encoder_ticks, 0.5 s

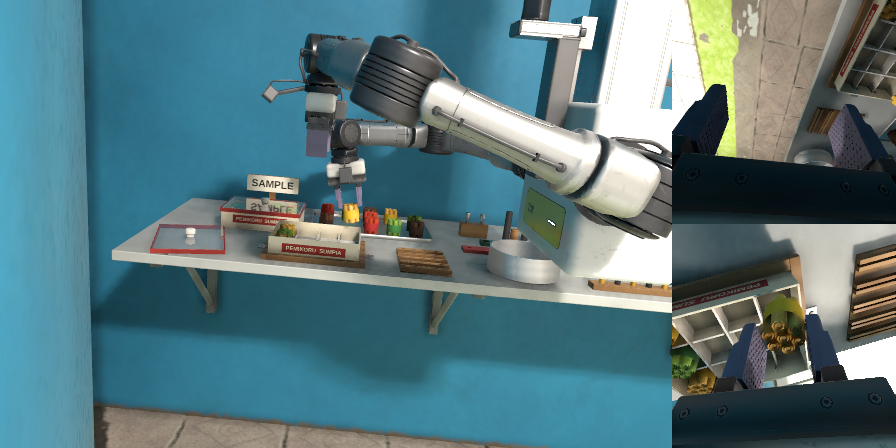R joints 88 67 -89 109 97 -99 133, 444 -374 123, -20 0 -98, -98 1 20, 39. L joints 109 4 -89 77 108 -96 74, 513 -71 287, 0 0 -100, 0 -100 0, 94. Torso joints 278. Base. Camera 443 997 407, 2 -97 -24, -100 -4 8
3054,2811,1039,3286,3154,922,3559,39,3284,2097,1031,2929,3274,956,2892,94,278,0,0,2048

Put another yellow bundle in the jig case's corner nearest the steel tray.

3046,2791,1038,3280,3150,931,3573,36,3283,2097,1031,2929,3273,957,2892,94,278,0,0,2048
